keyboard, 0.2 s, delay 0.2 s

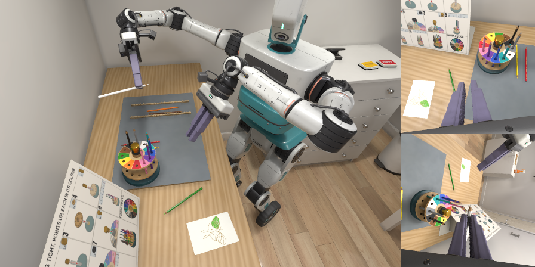R -210 465 696, 22 56 -80, 11 -83 -55, 7. L -19 554 535, -50 83 -27, -48 0 88, 13. Base. Camera 1640, 1 71 70, 100 -2 0

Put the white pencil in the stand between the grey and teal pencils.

R> d3 r6 s12 k1 e5 l7 x7
